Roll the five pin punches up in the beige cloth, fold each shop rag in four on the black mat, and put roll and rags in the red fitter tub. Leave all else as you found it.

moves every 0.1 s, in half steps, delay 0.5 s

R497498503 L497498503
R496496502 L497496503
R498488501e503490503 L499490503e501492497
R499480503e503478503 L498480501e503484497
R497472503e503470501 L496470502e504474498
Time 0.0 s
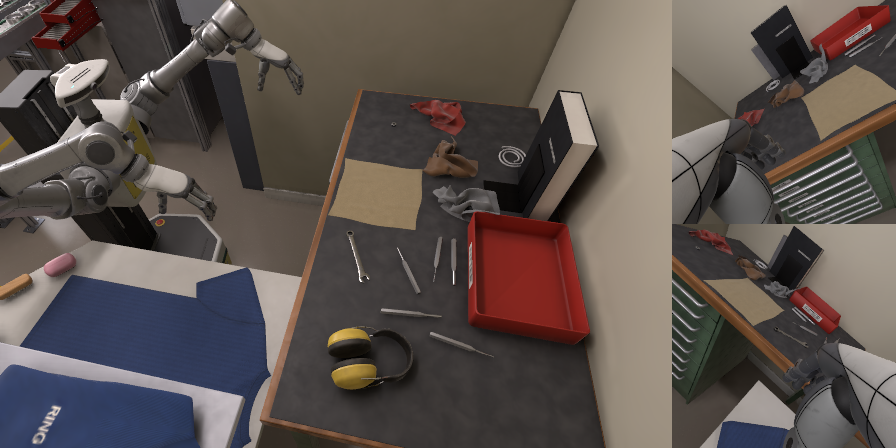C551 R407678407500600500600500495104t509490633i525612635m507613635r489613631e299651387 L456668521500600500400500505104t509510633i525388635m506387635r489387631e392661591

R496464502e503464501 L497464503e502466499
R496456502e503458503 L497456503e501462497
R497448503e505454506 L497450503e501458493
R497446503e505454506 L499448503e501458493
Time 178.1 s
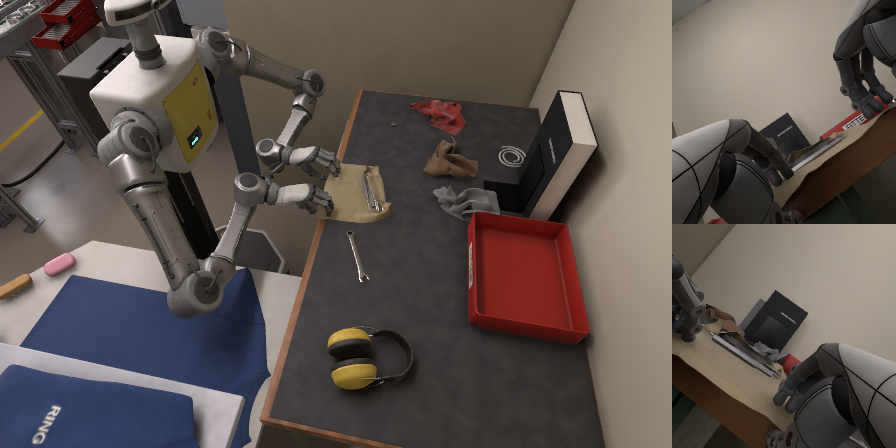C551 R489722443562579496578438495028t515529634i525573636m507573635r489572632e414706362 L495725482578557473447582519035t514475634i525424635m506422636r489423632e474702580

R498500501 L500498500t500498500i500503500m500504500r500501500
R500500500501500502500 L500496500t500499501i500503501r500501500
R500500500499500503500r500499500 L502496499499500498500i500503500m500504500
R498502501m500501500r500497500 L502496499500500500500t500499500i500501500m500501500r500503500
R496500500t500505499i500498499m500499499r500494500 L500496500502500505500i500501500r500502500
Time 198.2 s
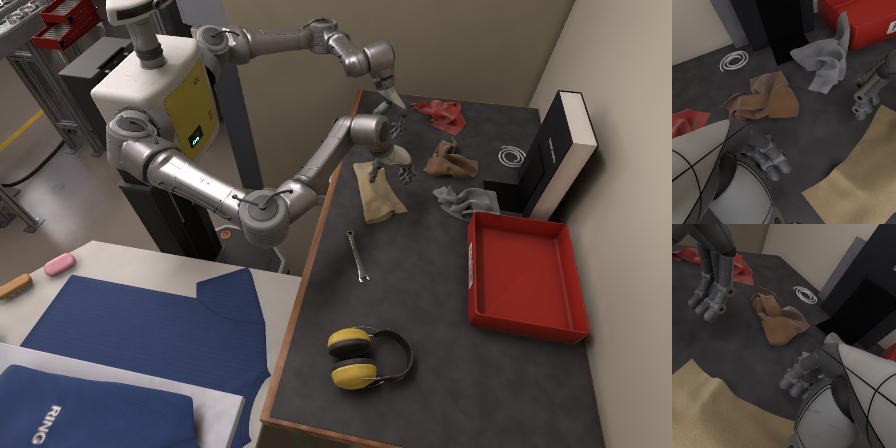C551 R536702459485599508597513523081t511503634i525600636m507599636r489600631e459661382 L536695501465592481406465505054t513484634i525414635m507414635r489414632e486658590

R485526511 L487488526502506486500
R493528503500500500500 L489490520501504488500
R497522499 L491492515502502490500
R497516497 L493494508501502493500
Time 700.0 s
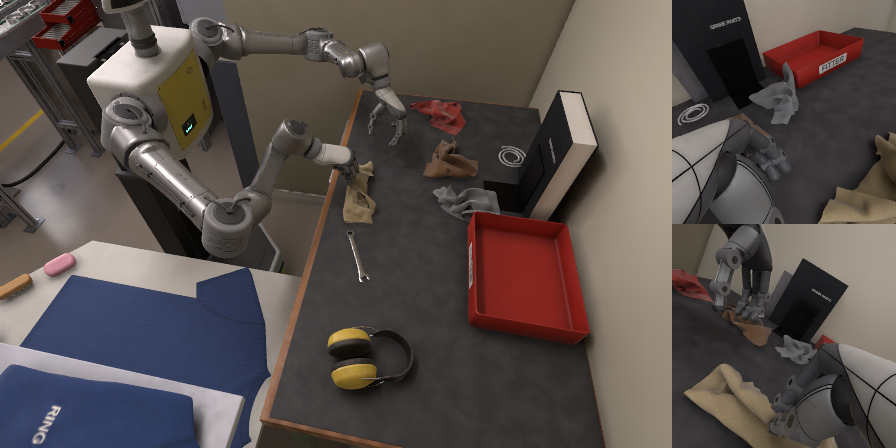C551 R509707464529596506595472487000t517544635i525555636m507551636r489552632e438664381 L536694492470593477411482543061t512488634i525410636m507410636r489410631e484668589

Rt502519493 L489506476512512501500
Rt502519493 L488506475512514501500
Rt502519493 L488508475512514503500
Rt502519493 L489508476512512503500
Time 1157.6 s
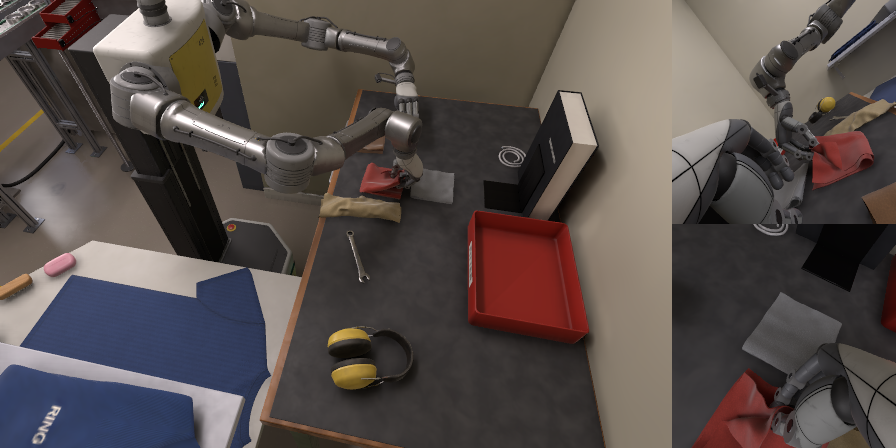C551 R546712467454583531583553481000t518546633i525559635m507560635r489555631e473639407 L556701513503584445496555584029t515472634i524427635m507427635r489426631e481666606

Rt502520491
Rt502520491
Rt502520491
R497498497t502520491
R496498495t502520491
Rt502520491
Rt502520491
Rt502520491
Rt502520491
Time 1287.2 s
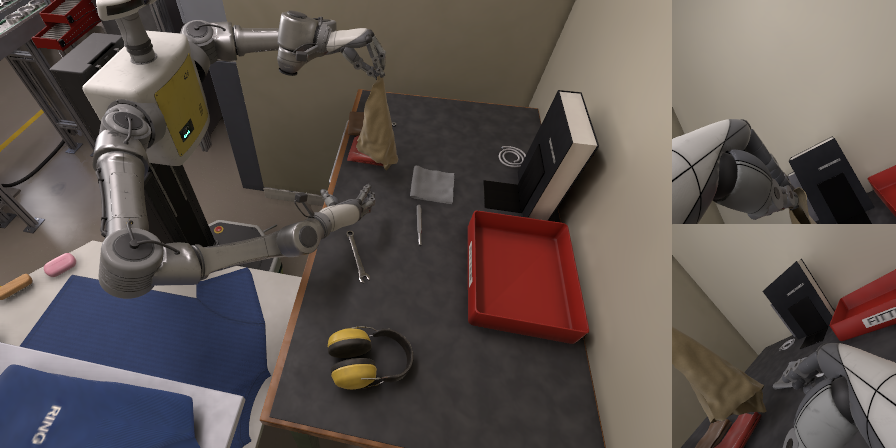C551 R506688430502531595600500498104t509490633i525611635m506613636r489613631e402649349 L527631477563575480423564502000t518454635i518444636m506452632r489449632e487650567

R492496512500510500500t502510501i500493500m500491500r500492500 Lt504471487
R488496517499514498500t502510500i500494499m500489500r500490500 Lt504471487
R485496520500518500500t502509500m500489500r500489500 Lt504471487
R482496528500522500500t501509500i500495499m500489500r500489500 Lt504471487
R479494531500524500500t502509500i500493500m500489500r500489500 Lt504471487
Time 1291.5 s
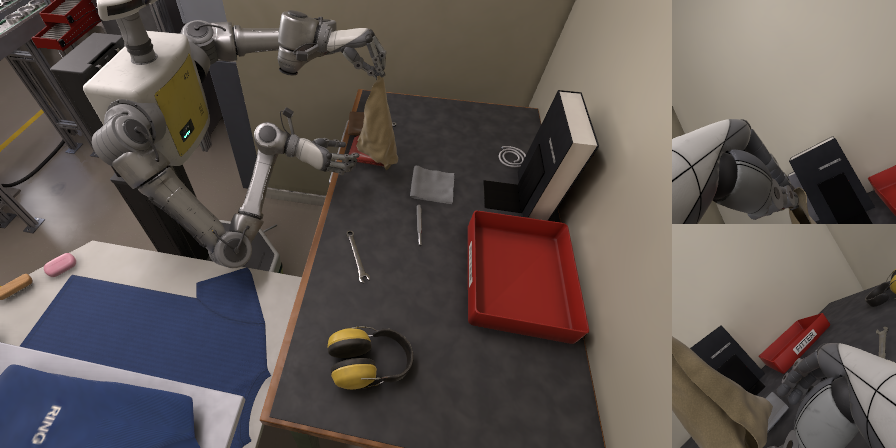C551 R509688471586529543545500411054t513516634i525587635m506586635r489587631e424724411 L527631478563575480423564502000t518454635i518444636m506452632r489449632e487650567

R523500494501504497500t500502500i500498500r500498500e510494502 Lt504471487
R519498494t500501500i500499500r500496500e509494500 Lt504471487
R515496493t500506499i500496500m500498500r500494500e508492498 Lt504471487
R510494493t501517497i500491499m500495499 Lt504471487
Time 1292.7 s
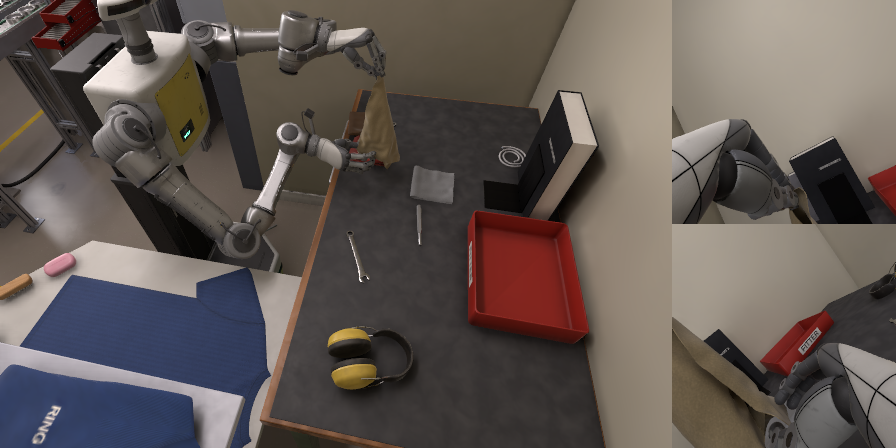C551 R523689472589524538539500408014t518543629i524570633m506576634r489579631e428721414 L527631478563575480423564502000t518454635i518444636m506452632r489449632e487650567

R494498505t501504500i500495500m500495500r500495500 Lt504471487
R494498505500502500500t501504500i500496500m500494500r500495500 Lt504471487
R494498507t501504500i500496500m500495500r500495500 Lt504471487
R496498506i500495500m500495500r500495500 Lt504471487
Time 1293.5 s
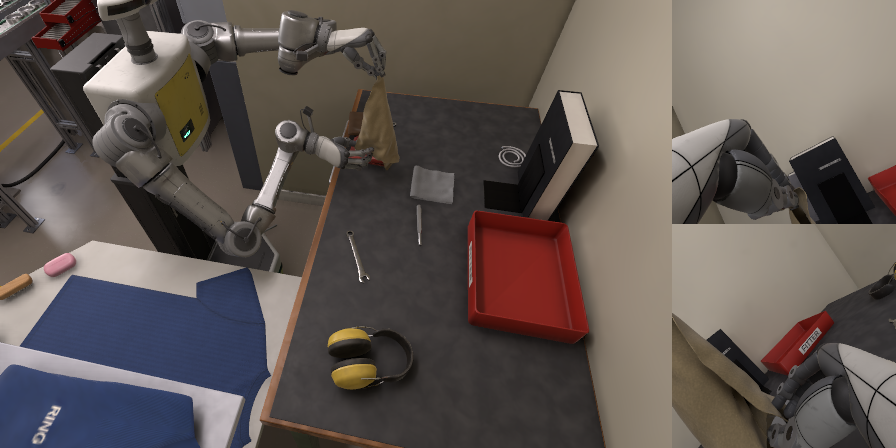C551 R522689474590524537538500408012t516538634i525566635m506566636r488567632e428722416 L527631478563575480423564502000t518454635i518444636m506452632r489449632e487650567

Rt501504500i500495500m500494499r500494500 Lt504471487
Ri500494499m500495499r500494500 Lt504471487
Rt501505500i500494499m500496500 Lt504471487
Rt501506500 Lt504471487
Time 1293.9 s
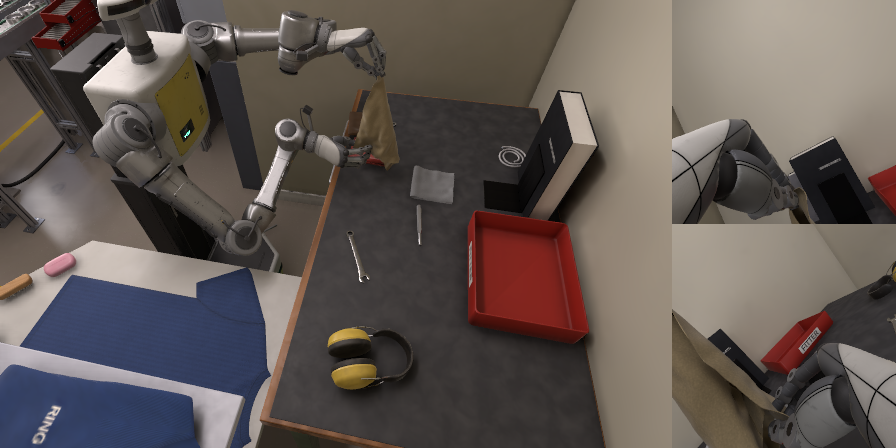C551 R522689475590524537538500408002t517541634i525560635m506559636r488560632e429722417 L527631478563575480423564502000t518454635i518444636m506452632r489449632e487650567

Rt501508497i498495498m500497498 Lt504471487
Rt502520493i496489496m500493497 Lt504471487
Rt504529488i495484493m499489495 Lt504471487
Rt504530487i496483493m499489495 Lt504471487
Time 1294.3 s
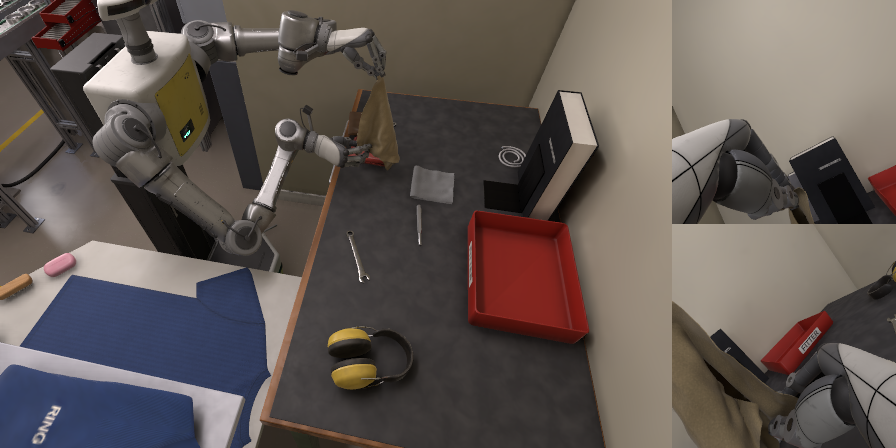C551 R522689475590524537538500408000t517542635i526556636m506554636r488553632e429722417 L527631478563575480423564502000t518454635i518444636m506452632r489449632e487650567

Rt504530487i496484493 Lt504471487
Rt504530487 Lt504471487
Rt504530487 Lt504471487
Rt504530487 Lt504471487
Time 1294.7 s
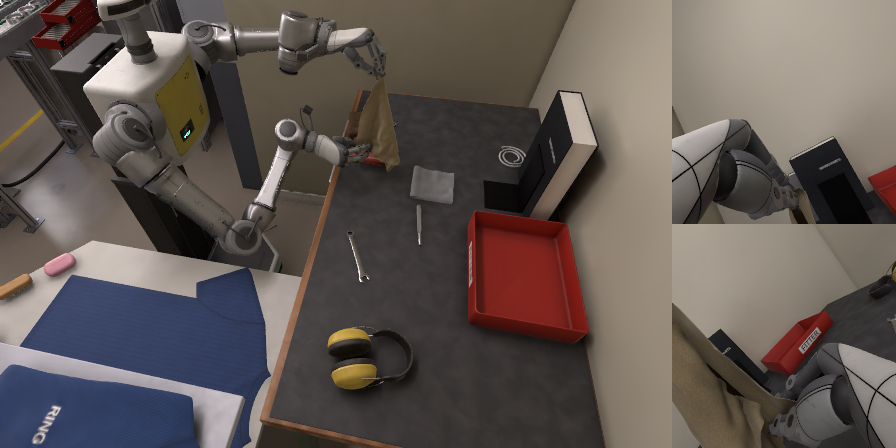C551 R522689475590524537538500408000t517543635i525554636m507554636r488552632e429722417 L527631478563575480423564502000t518454635i518444636m506452632r489449632e487650567

Rt504530487i493487494 Lt504471487
Rt504530487 Lt504471487
Rt504530487i495485493 Lt504471487
Rt504529487i500482492 Lt504471487
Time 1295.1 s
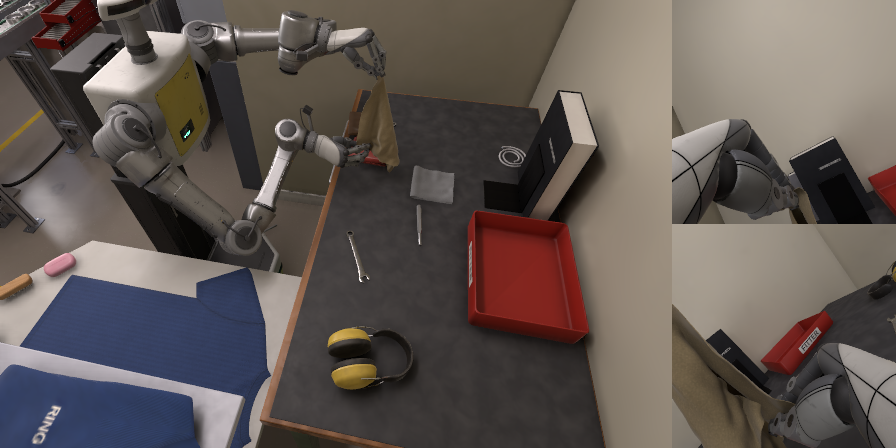C551 R522689475590524537538500408000t517543635i527552635m507552636r488552632e429722417 L527631478563575480423564502000t518454635i518444636m506452632r489449632e487650567

Rt504529487 Lt504471487
Rt504530487 Lt504471487
Rt504529487 Lt504471487
Rt504529487 Lt504471487
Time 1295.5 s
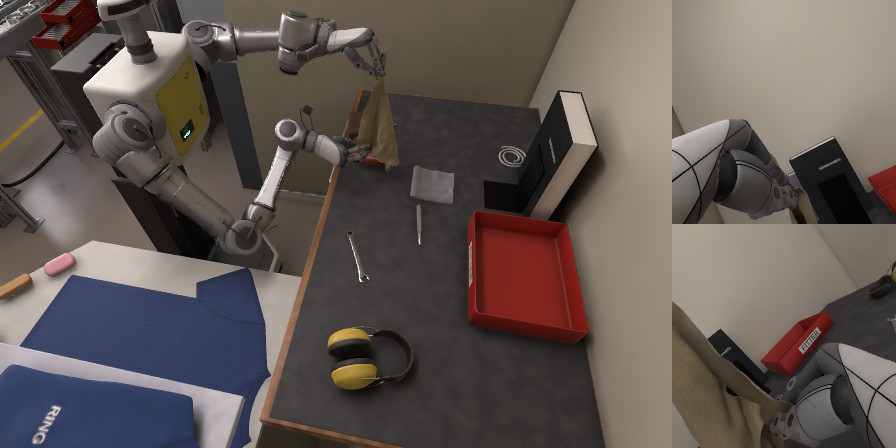C551 R522689475590524537538500408000t517544635i520555636m507551636r488552632e429722417 L527631478563575480423564502000t518454635i518444636m506452632r489449632e487650567

Rt504529487 Lt504471487
Rt504529487 Lt504471487
Rt504529487 Lt504471487
Rt504529487 Lt504471487
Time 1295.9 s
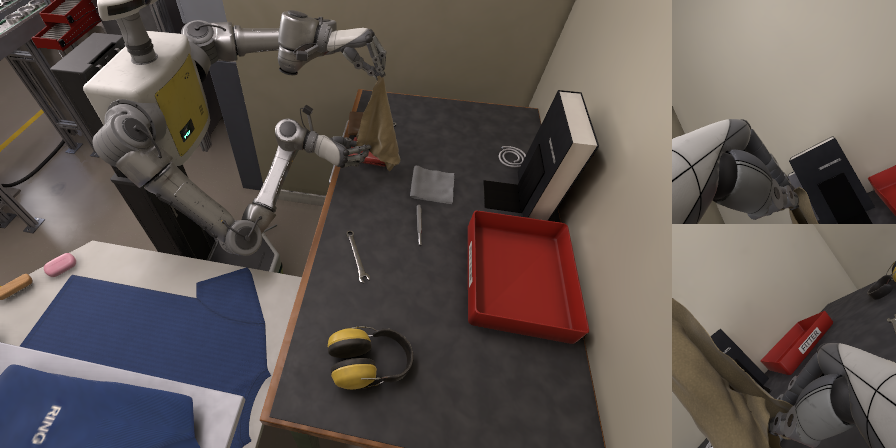C551 R522689475590524537538500408000t517544635i521555636m507552636r488552632e429722417 L527631478563575480423564502000t518454635i518444636m506452632r489449632e487650567

Rt504529487 Lt504471487
Rt504529487 Lt504471487
Rt504529487 Lt504471487
Rt504529487 Lt504471487
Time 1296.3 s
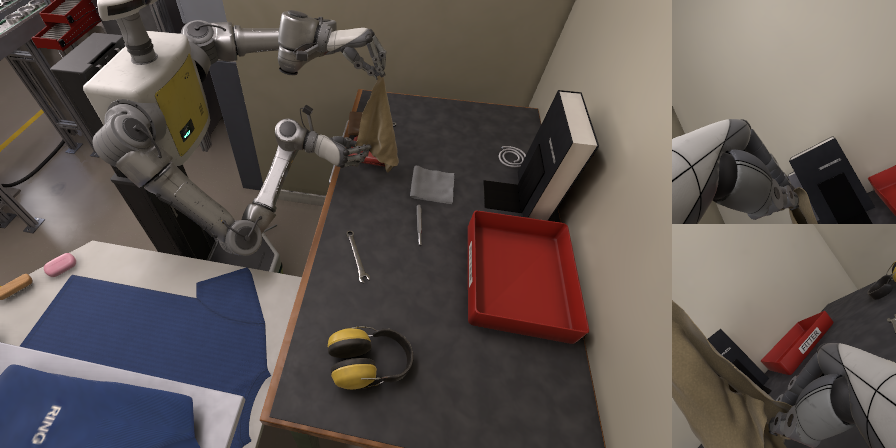C551 R522689475590524537538500408000t517544635i521555636m507552636r488552632e429722417 L527631478563575480423564502000t518454635i518444636m506452632r489449632e487650567

Rt504529487 Lt504471487
Rt504529487 Lt504471487
Rt504529487 Lt504471487
Rt504529487 Lt504471487
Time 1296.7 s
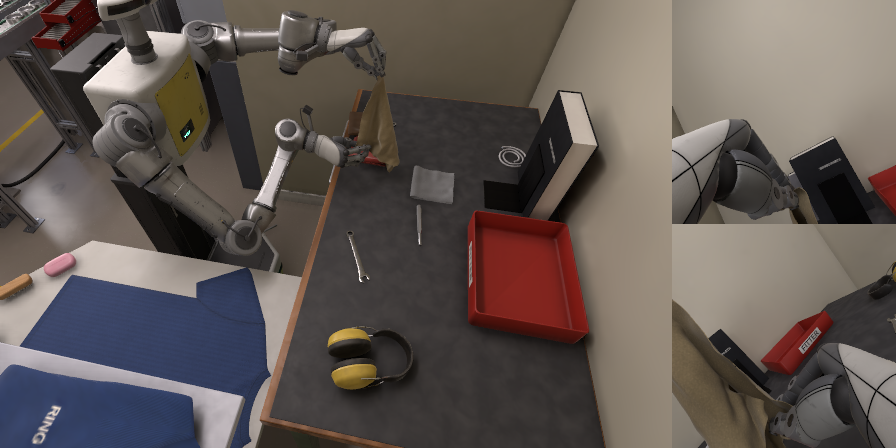C551 R522689475590524537538500408000t517544635i521555636m507552636r488552632e428722417 L527631478563575480423564502000t518454635i518444636m506452632r489449632e487650567

Rt504529487 Lt504471487
Rt504529487 Lt504471487
Rt504529487 Lt504471487
Rt504529487 Lt504471487
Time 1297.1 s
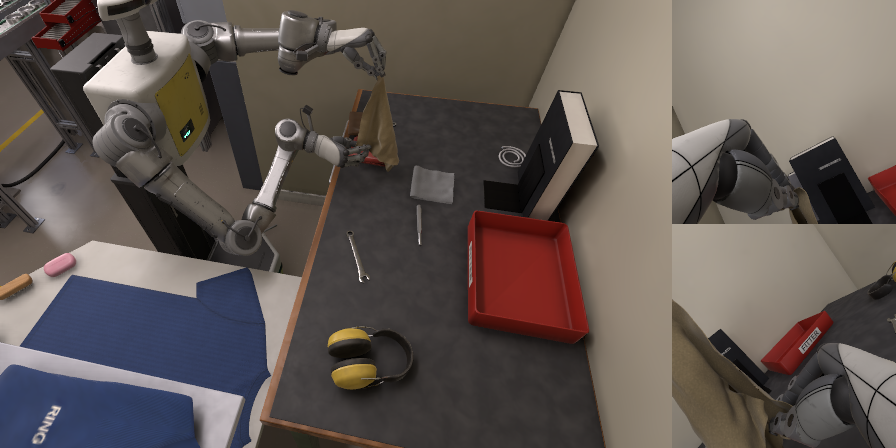C551 R522689475590524537538500408000t517544635i521555636m507552636r488552632e428722417 L527631478563575480423564502000t518454635i518444636m506452632r489449632e487650567

Rt504529487 Lt504471487
Rt504529487 Lt504471487
Rt504529487 Lt504471487
R497498499t504529487 Lt504471487
R497496493498498501500t504529487 Lt504471487
R495494485497496503500t504529487 L498500501501500502500t504471487
R495494474496492506500t504529487e498490466 L498502501t504471487
R494492468494490507500t504529487e497486455 L496504502500502500500t504471487
R492488459495490509500t504529487e495482450 L496504502498504501500t504471487
R493484455493488510500t503529487 L499504503499504503500t504471487
R493482455492486510500t503529487 L499506503t504471487
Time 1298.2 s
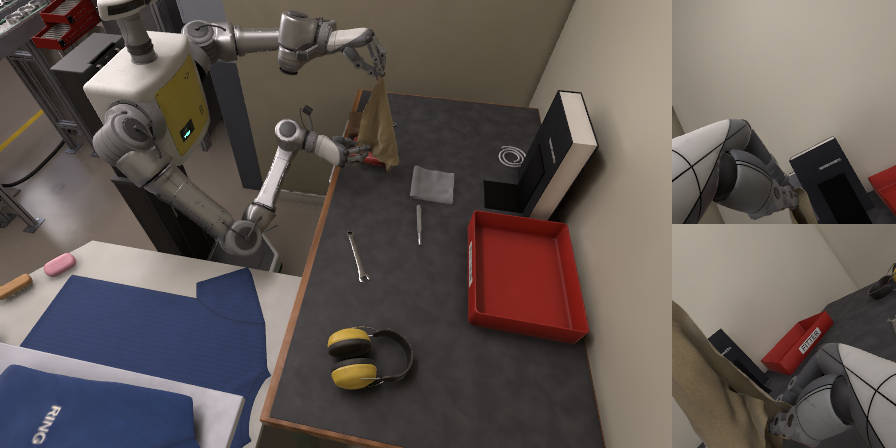C551 R521689474589525538539499408000t517544635i521555636m507552636r488552632e428722415 L527631478562575480423564502000t518454635i518444636m506452632r489449632e487650567

R493482457492486510500t503529487 L497506503501502502500t504471487
R492482459490488511500t503529487 L497504503501502502500t504471487
R494480463490488511500t503529487e500464447 L497504503501504502500t504471487
R495480465490488511500t503529487 L497504503501504502500t504471487
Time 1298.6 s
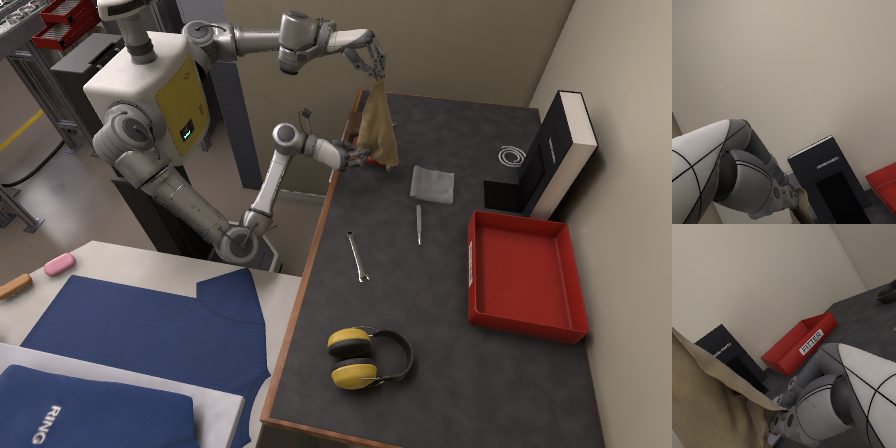C551 R520687466584532543546498411000t517544635i521555636m507552636r488552632e427718404 L527632478561576479422563504000t518454635i518444636m506452632r489449632e487651568

R494480468487488510500t503529487 L499504503499504503500t504471487
R496476471487488510500t503529487 L499506503t504471487
R496476473487488510500t503529487 L497506503501504502500t504471487
R496474473484488509500t503529487 L497506503501504502500t503471487
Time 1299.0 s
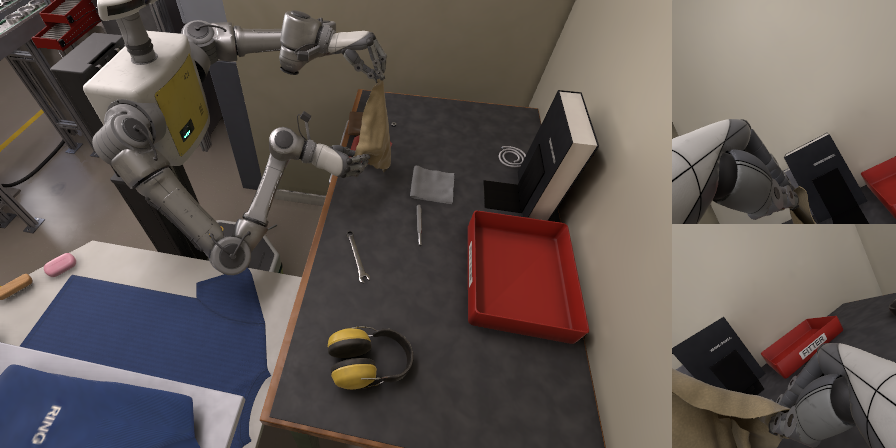C551 R519684457577542549555497417000t517544635i521555636m507552636r488552632e425712393 L527634479560577478422562506000t518454635i518444636m506452632r489449632e487652570

R496474473482488508500t503529487e502448457 L498504505501504502500t503471487
R497472475482488508500t503529487 L500504504501504502500t503471487
R496470477481488506500t503529487 L499504503501504502500t503471487
R496470477481488506500t503529487 L497506503499504503500t503471487
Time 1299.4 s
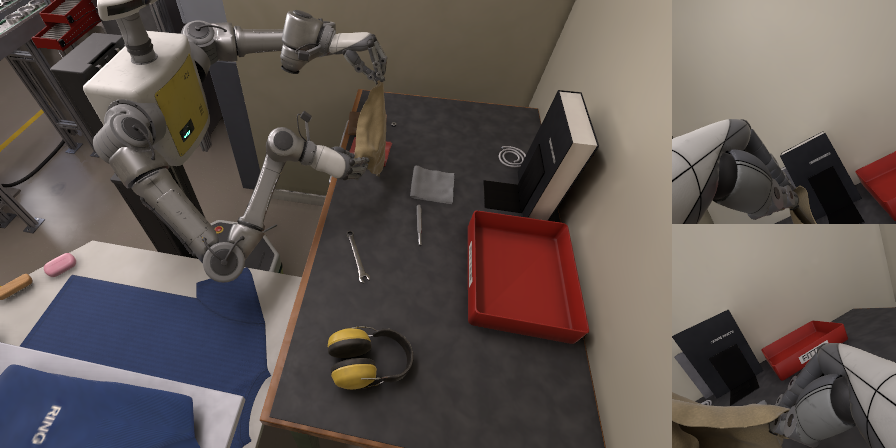C551 R518680451568552551563494422000t517544635i522555636m507552636r488552632e426704384 L528635479558578476421561508000t518454635i518444636m506452632r489449632e487653572

R497470479481490506500t503529487 L498504505t503471487
R498470481480490505500t503529487 L500504504501504502500t503471487
R496470482479490503500t503529487 L499504503t503471487
R496468482479490503500t503529487 L496504502501504502500t503471487
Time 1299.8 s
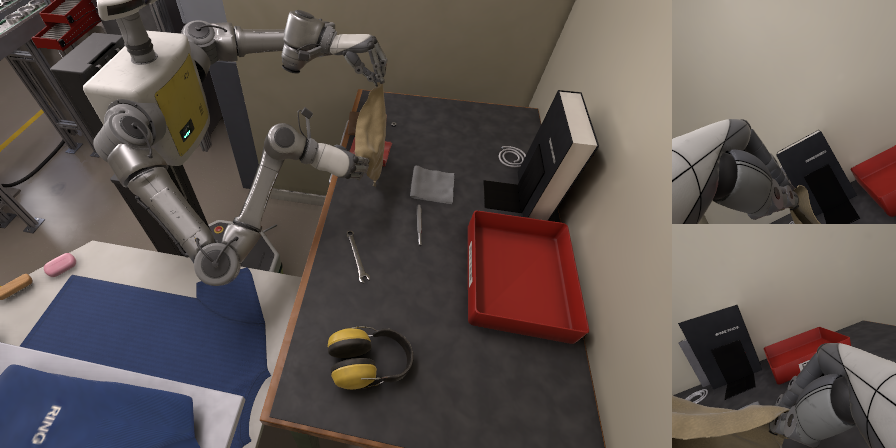C551 R518676445560563550570489430000t517544635i522555636m507552636r488552632e426693376 L528637480556579475420559511000t518454635i518444636m506452632r489449632e486654573

R497468484480490500500t503529487 L496504502501504502500t503471487
R498470486480490500500t503529487 L497504503t503471487
R498470486479490498500t503529487e499456483 L499504503501502502500t503471487
R498470486479490498500t503529487 L499504503499504503500t503471487
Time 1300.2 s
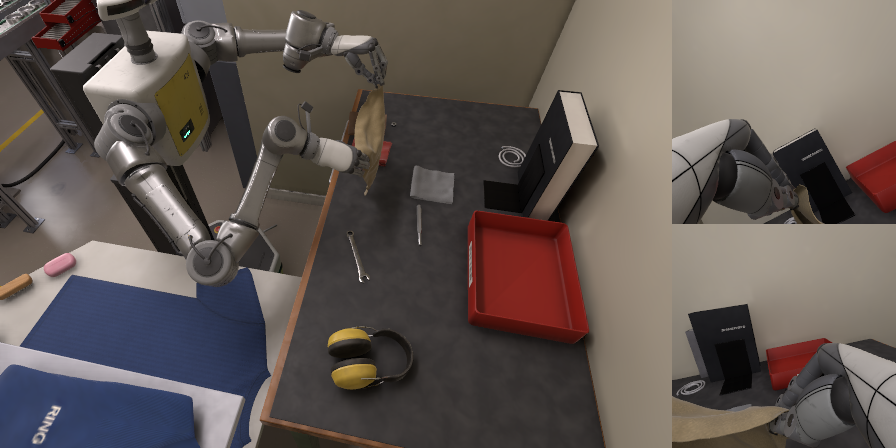C551 R517669439553573543577481439000t517544635i522555636m507552636r488552632e427683370 L528638480554580474420558513000t518454635i518444636m506452632r489449632e486655575

R498468486481490498500t503529487 L498504501499504503500t503471487
R499466487480490496500t503529487 L496504502501502502500t503471487
R497466488480488496500t503529487 L496502502501502502500t503471487
R497468488482488495500t503528487 L499502503501502502500t503471487
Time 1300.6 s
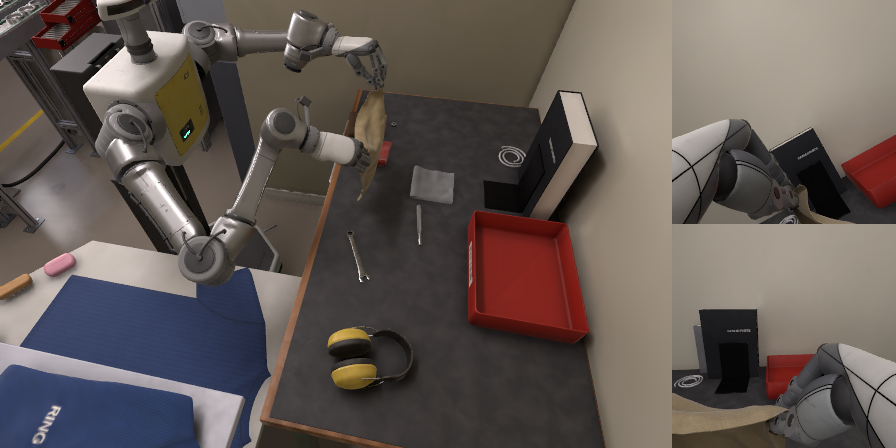C551 R517664436550578537581474447000t517545635i522555636m507552636r488552632e426674366 L528639480552581473419557515000t518454635i518444636m506452632r489449632e485656576

R497466488481490493500t503529487 L499502503501502502500t503471487
R497466488481490493500t503528487 L499504503501502502500t503471487
R498466490481490493500t503528487 L496504502501502502500t503471487
R498464492481490493500t503528487 L496502502501502502500t503471487
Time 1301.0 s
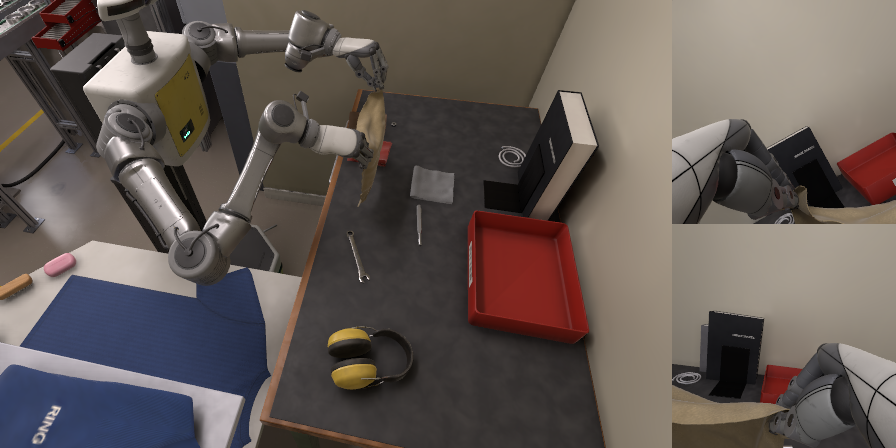C551 R517657432549583528584463460000t517545635i522555636m507552636r488552632e425667363 L528641480550582472419555517000t518454635i518444636m506452632r489449632e485657577

R498466492482490495500t503528487 L498502501501502502500t503471487
R499470494485492496500t503528487 Lt503471487
R498474495487494495500t503528487 L499500503498502501500t503471487
R498480496491494495500t503528487 L497500503t503471487
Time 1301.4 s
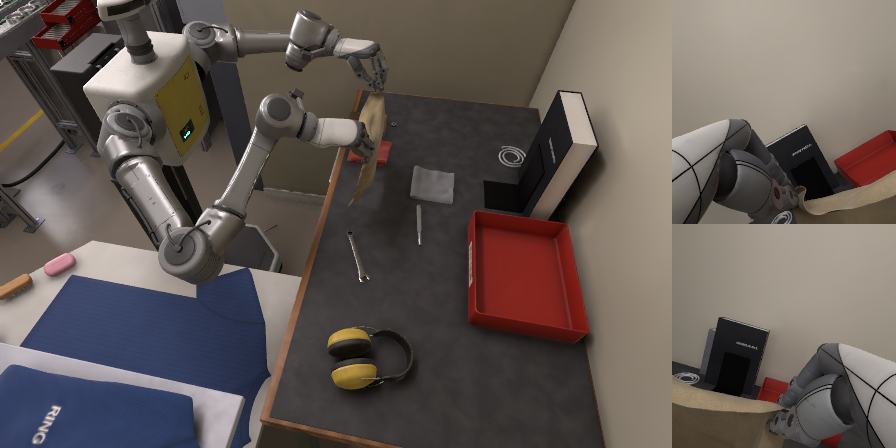C551 R517651429551584521585456471000t517545635i522555636m507552636r488552632e423661361 L528642480549583472418554519000t518454635i518444636m506452632r489449632e485657577

R498484501494496496500t503528487 L497500503501502502500t503471487
R498492501t503528487 Lt503471487
Rt503528487 L498498501500500500500t503471487
R498498501t503528487 Lt503471487
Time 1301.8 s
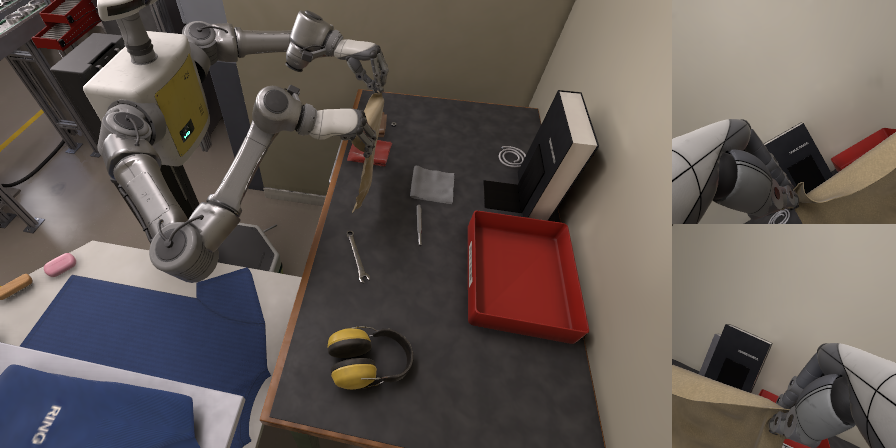C551 R517645427553584514585450482000t517545635i522555636m507551636r488552632e422656359 L528643480547584472418553520000t518454635i518444636m506452632r489449632e485658578

Rt503528487 Lt503471487
Rt503528487 Lt504471487
Rt503528487 L497498503t504471487
Rt503528487 Lt504471487
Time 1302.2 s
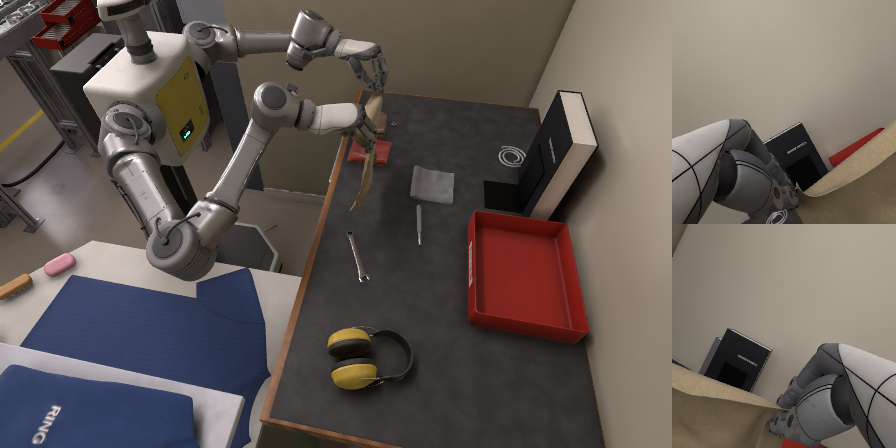C551 R517642426554583512584447486000t517545635i522555636m507551636r488552632e422655359 L528643480546584471418553521000t518454635i518444636m506452632r489449632e485658578

Rt503528487 Lt504471487
Rt503528488 Lt504471487
Rt503528488 Lt504471487
Rt503528487 Lt504471487
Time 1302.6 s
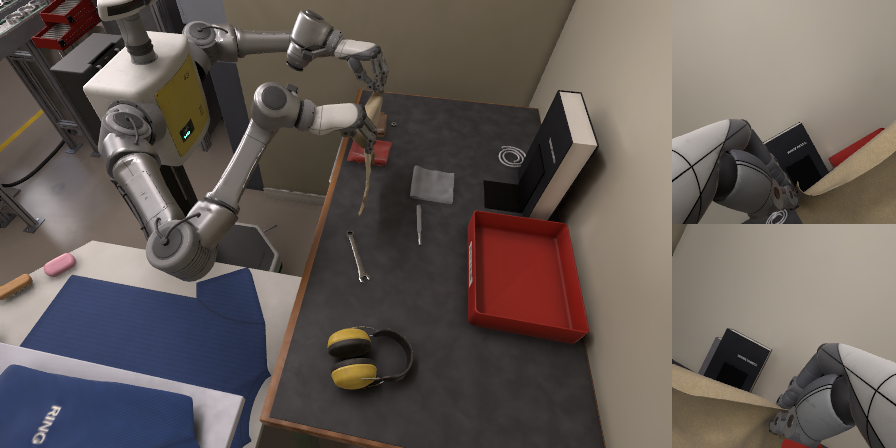C551 R517642426554583512584447486000t517545635i522555636m507551636r488552632e422655359 L528643480546584471418553521000t518454635i518444636m506452632r489449632e485658578

Rt503529487 Lt504471487
Rt503528487 Lt504471487
Rt503528487 Lt504471487
Rt503528487 Lt504471487
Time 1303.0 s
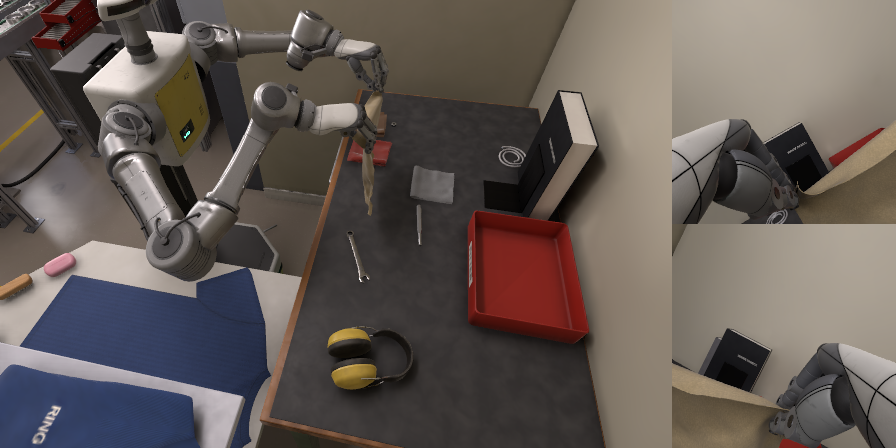C551 R517642426554583512584447486000t517545635i522555636m507551636r488552632e422655359 L528643480546584471418553521000t518454635i518444636m506452632r489449632e485658578

Rt503528487 Lt504471487
Rt503528487 Lt504471487
Rt503528487 Lt504471487
Rt503528487 Lt504471487
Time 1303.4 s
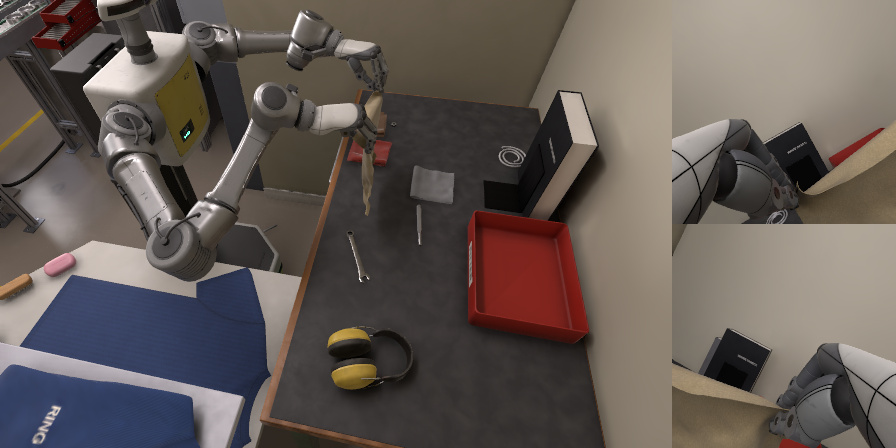C551 R517642426554583512584447486000t517545635i522555636m507551636r488552632e422655359 L528643480546584471418553521000t518454635i518444636m506452632r489449632e485658578

Rt503528487 Lt504471487 B498500500
Rt503529487 Lt504471487 B487500500
Rt503529488 Lt504471487 B472500500
Rt503528487 Lt504471487 B461500500
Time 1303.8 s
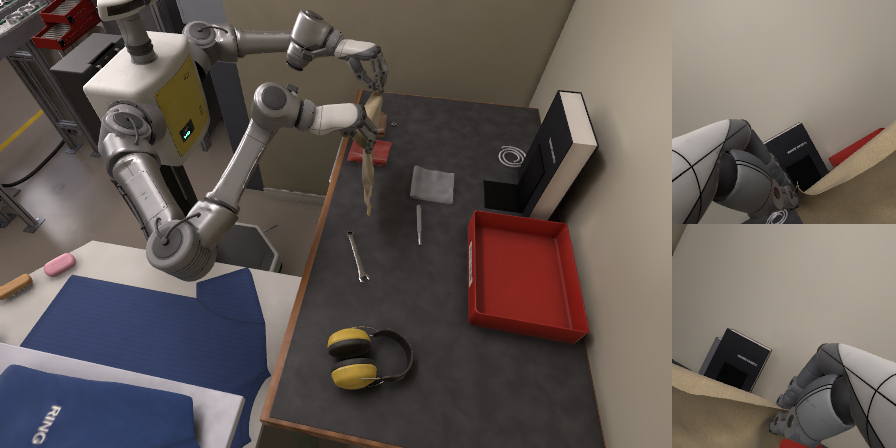C551 R517642426554583512584447486000t517545635i522555636m507551636r488552632e422655359 L528643480546584471418553521000t518454635i518444636m506452632r489449632e485658578

Rt503528487 Lt504471487 B460500501
Rt503528487 Lt504471487 B468500501
Rt503529487 Lt504471487 B484500500
Rt503529487 Lt504471487
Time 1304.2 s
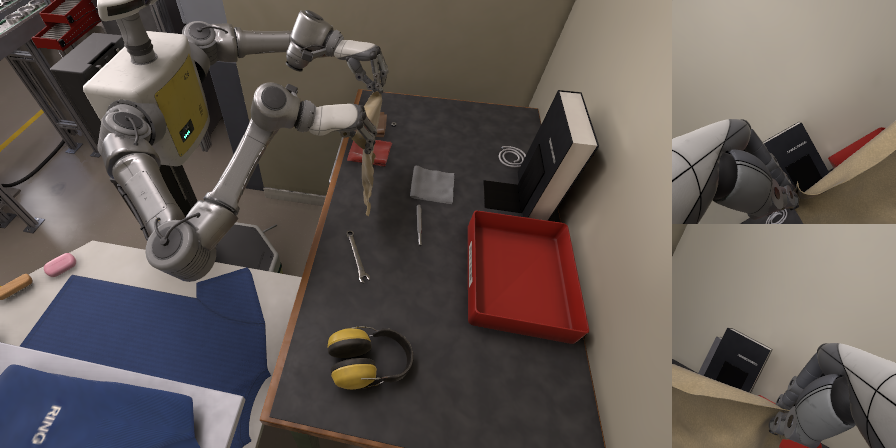C551 R516643426554584512584448486000t517545635i522555636m507551636r488552632e416654360 L526644481546584471417552521000t518454635i518444636m506452632r489449632e479658579

Rt503529487 Lt504471487
Rt503529487 Lt504471487
Rt503529487 Lt504471487
Rt503529487 Lt504471487
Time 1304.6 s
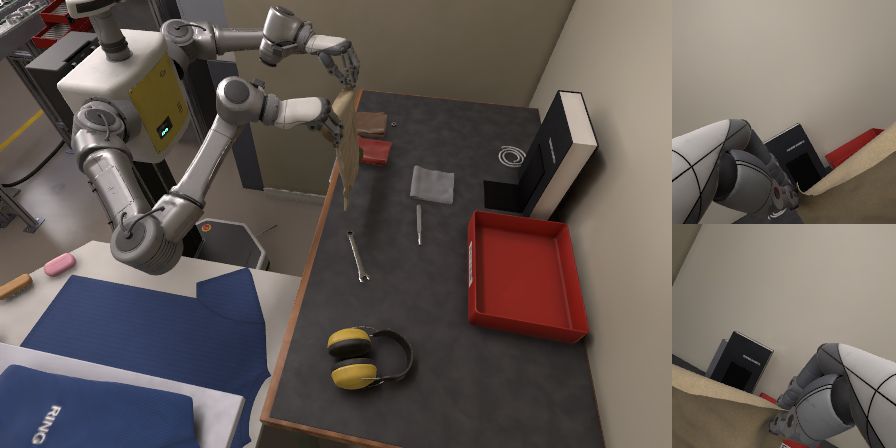C551 R496641431555583512583447486000t517544635i522556636m507551636r488552632e404655363 L507641485547583471418553521000t518454635i518444636m506452632r489449632e466658582

Rt503529487 Lt504471487
Rt503529487 Lt504471487
Rt503529487 Lt504471487
Rt503529487 Lt504471487
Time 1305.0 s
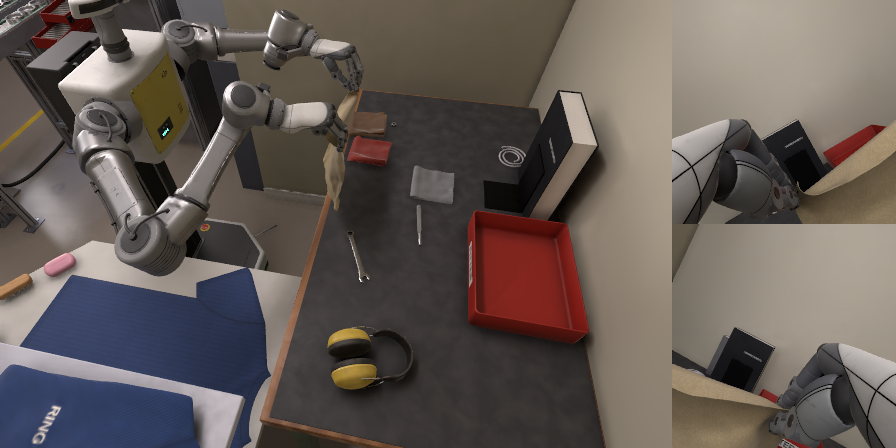C551 R501643430554583512584448486000t517545635i522556636m507551636r488552632e404655363 L511644484546584471417552521000t518454635i518444636m506452632r489449632e466658582

Rt503529487 Lt504471487
Rt503529487 Lt504471487
Rt503529487 Lt504471487
Rt503529487 Lt504471487
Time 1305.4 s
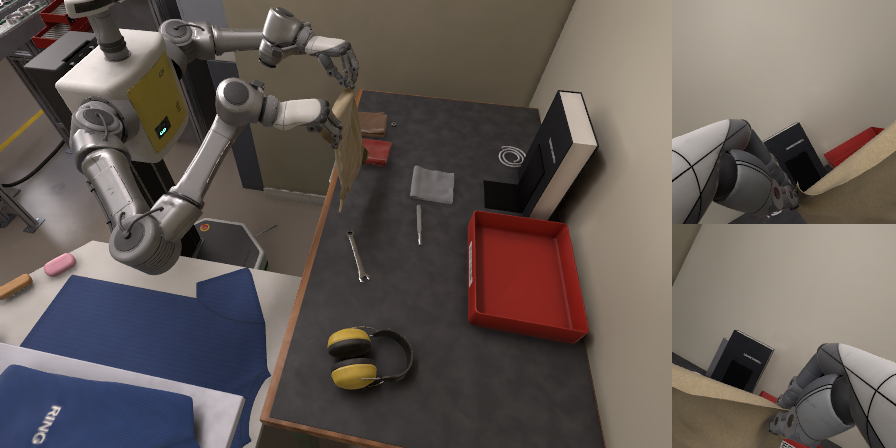C551 R499642430554583512584447486000t517545635i522556636m507551636r488552632e404655363 L510643484546584471418553521000t518454635i518444636m506452632r489449632e466658582

Rt503529487 Lt504471487
Rt503529487 Lt504471487
Rt503529487 Lt504471487
Rt503529487 Lt504471487
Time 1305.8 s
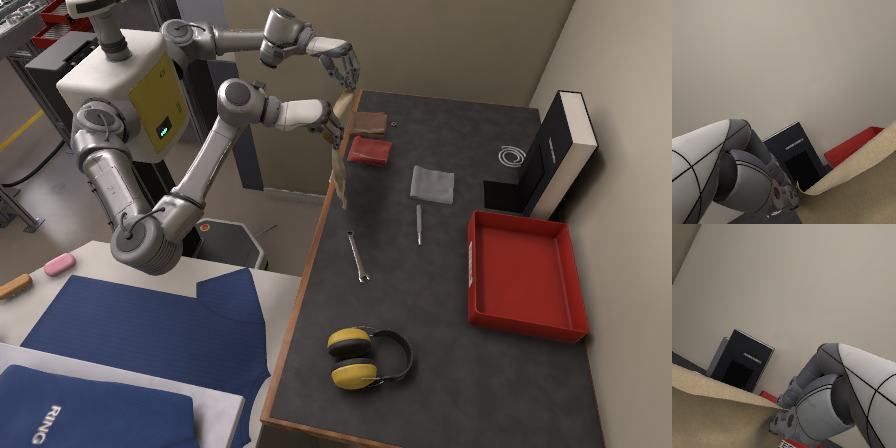C551 R499642430554583512584447486000t517545635i522556636m507551636r488552632e404655363 L509643484546584471418553521000t518454635i518444636m506452632r489449632e466658582

Rt503529487 Lt504471487
R493500503499500503500t503529487 L494500505501500502500t504471487
R485502507499498507500t503529487 L486500508502500505500t504471487
R476502511501498511500t503529487 L477500513502502510500t504471487
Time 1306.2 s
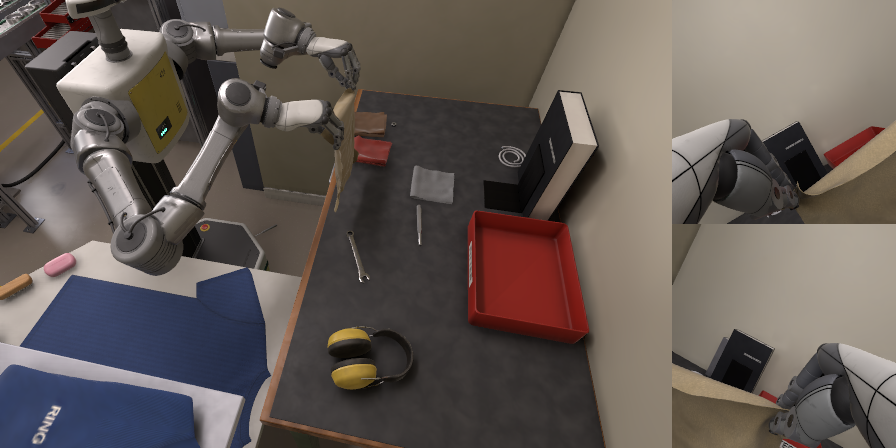C551 R499642430554583512584447486000t517545635i522556636m507551636r488552632e404655363 L510643484546584471418553521000t518454635i518444636m506452632r489449632e466658582

R468504512500498513500t503529487 L471502513504502514500t504471487
R463510515498496519500t503529488 L466508518506502519500t503471487
R461514516497496523500t503528488 L463510519508504523500t503471487
R462516517498496525500t503528487 L464514518508504523500t503471487
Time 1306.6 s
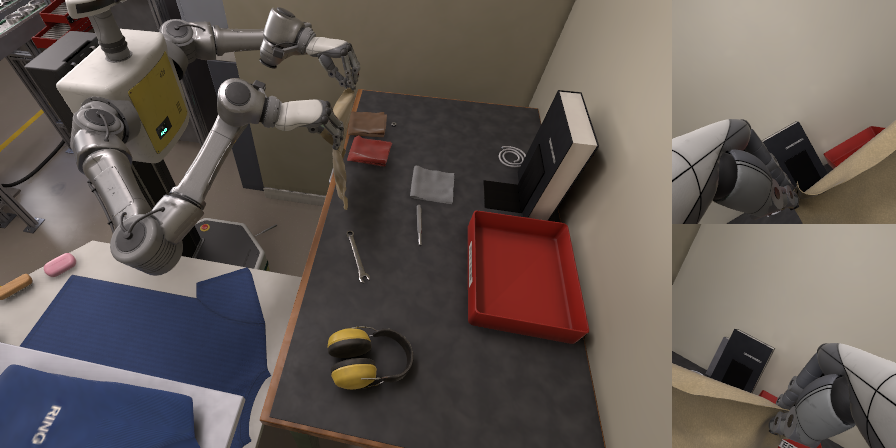C551 R498643430553584512585449486000t517545635i522556636m507551636r488552632e404654363 L509643485545585472417552521000t518454635i518444636m506452632r489449632e466657582

R467518515500496524500t503528487i499481492 L468516517509504520500t503471487
R472522511499496522500t503528487 L474518514509502520500t503471487
R476524509498496521500t503528488 L476520511506502519500t503471487
R481526506499498518500t503528488 L481524506506502517500t503471487
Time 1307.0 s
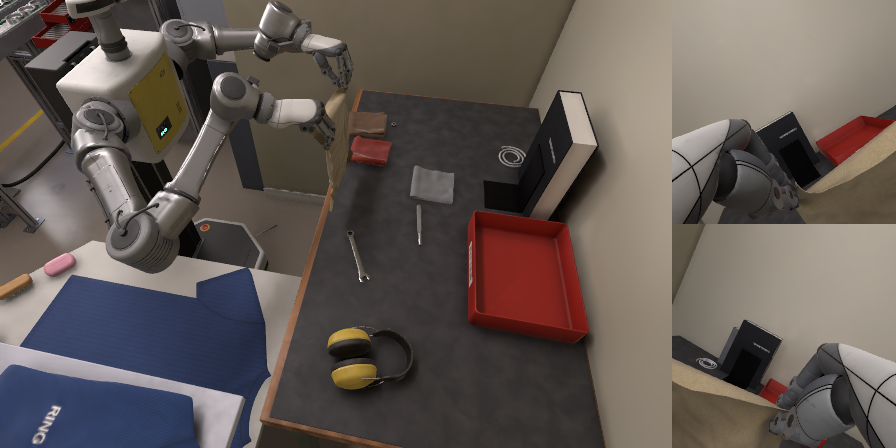C551 R491645433542590512590459488000t518545635i522556636m507552636r488552632e403650362 L502645488535590474412541524000t518454635i518444636m506452632r489449632e466656584

R485528505500498513500t503528488 L485528505504502514500t503471487
R486534504501498511500t503528487 L486532504504502509500t503471487
R486538504499498507500t503528487 L488538503502500505500t503471487
R488544503500500504500t503528488 L488544503502500504500t503471487
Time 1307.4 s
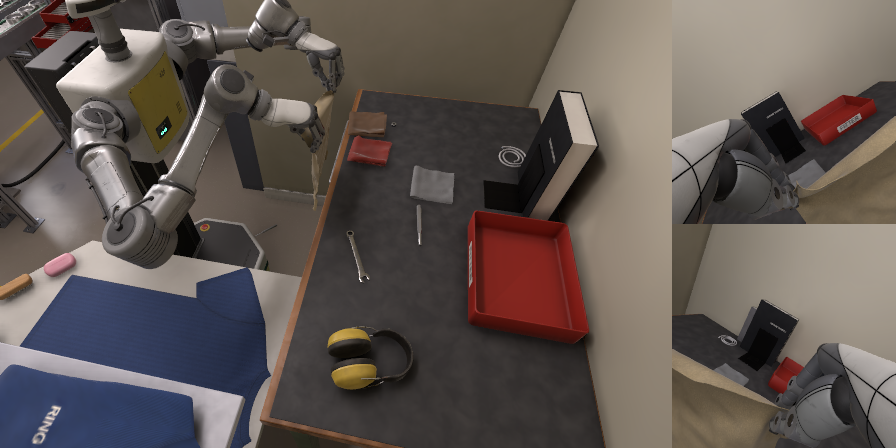C551 R484650435526596512596475491000t518545635i525556636m507552636r488552632e404647362 L495650491520596479407525528000t518454635i518443636m506452632r489449632e466655585

R490544502t503528488 L488546503502500504500t503471487
R490546502501500502500t503528488 L490548502t503471487
R493546503t503528488 L493546503t503471487e492528510
R495546502t503528487 L495546502t503471487e491528513
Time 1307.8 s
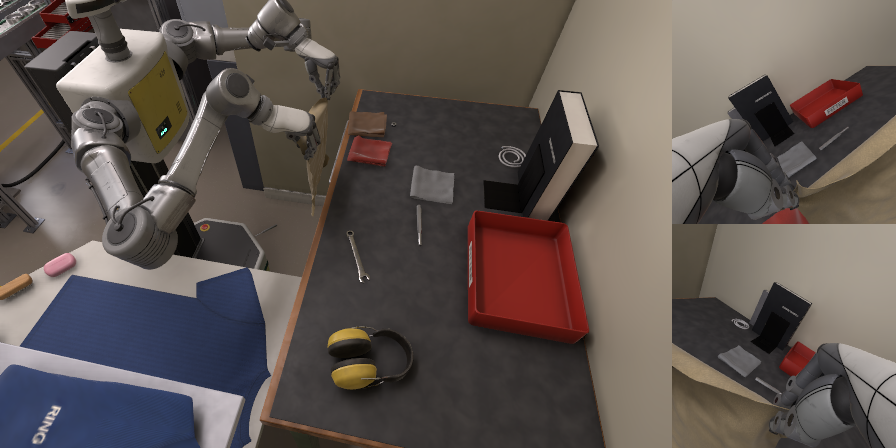C551 R481658436517598513598484493000t518545635i525555636m507552636r488552632e403649362 L492657492511598482406516530000t518454635i518443636m506452632r489449632e465658585

R496544502t503528487 L497544503t503471487
R499542503501500502500t503528488 L501544502501502502500t503471487
R504544500t503528488 L504544500t503471487
R510544498499500503500t503528488 L508544498499500503500t503471487
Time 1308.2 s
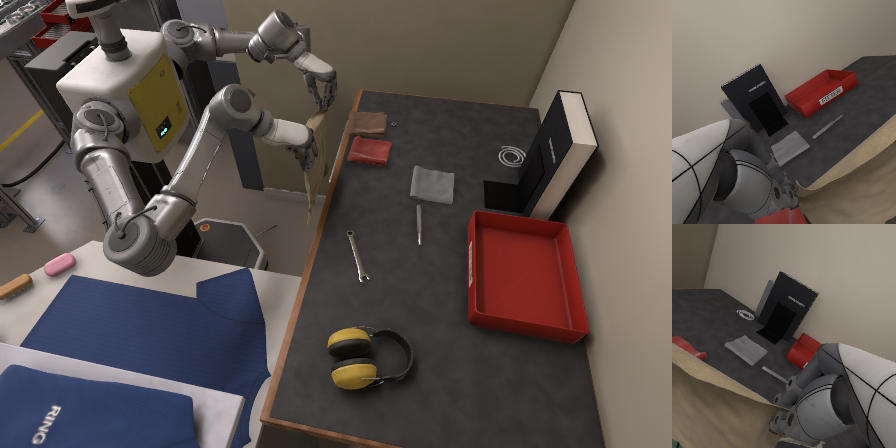C551 R479668436515598513599486493000t518545635i525555636m507552636r488552632e401655361 L490667492509598483406514530000t518454635i519443636m506452632r489449632e464665587

R513542499499498503500t503528487e502522505 L513544499500500504500t503471487
R516542497500498504500t503528487e502520504 L517542499502500504500t503471487
R518540496502500504500t503528488e502520505 L519540498502500504500t503471487
R521538497502500504500t503528488 L521538497502500504500t503471487
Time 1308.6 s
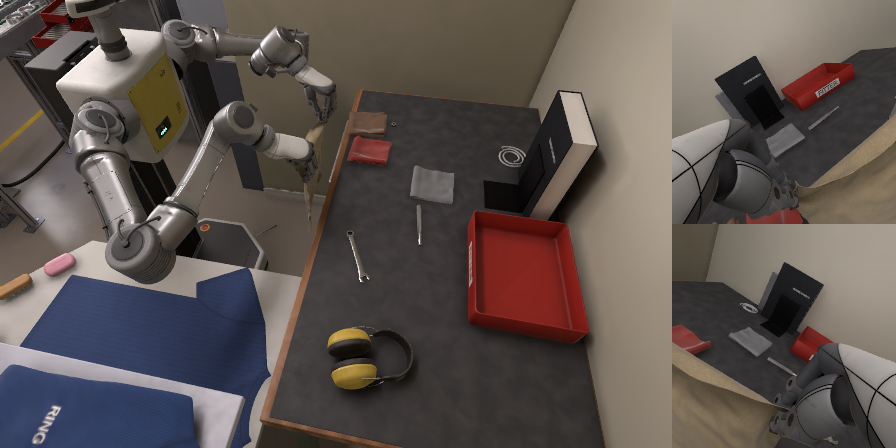C551 R479678436514598513599487492000t518545635i525555636m507552636r488552632e399662361 L490677492508598483406513531000t518454635i519443636m506452632r489449632e462671589

R523536498500500504500t503528488 L523536496502500504500t504471487
R524532495500500504500t503528488 L523532496500502504500t503471487
R524528495500500504500t503528488 L525528497500500504500t503471487
R527526496t503528488 L527526496502500504500t503471487
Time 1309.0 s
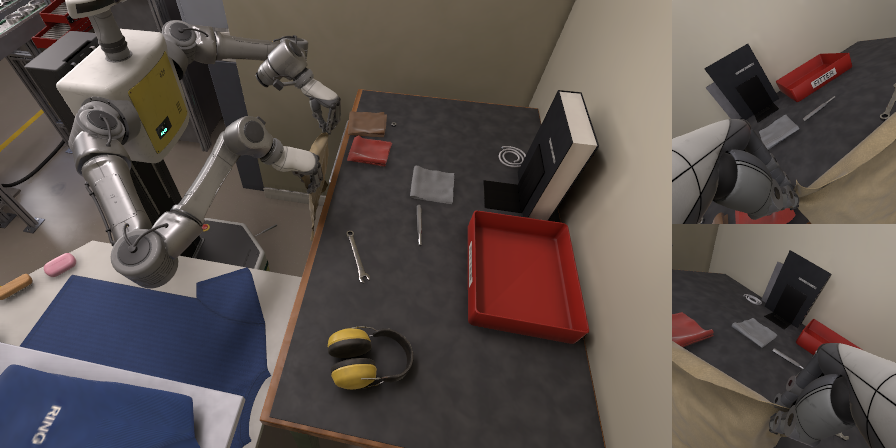C551 R483689435511599513599490493000t518545635i525555636m507552636r488552632e400666362 L494688491505599484405510531000t518454635i519443636m506452632r489449632e460676589

R531524495499500503500t503528488 L531524495t503471487
R534524493500500504500t503528488 L535522495501500502500t503471487
R537522494t503528488 L537522494502500504500t503471487
R539518493501498502500t503528488 L539520493t504471487
